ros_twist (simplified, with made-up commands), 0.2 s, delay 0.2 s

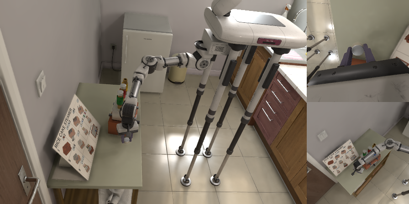R 694 437 87, 0 1 -100, 95 30 1, 34. Base. Camera 715 1347 1113, -12 -77 -62, -99 6 12

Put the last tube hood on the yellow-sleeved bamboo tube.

twist: {linear: {x: -0.001, y: 0.000, z: 0.280}, angular: {x: 0.00, y: 0.00, z: 0.00}}
gripper: {position: 0.031}
cmd_vel: {linear: {x: 0.000, y: 0.000}, angular: {z: 0.00}}
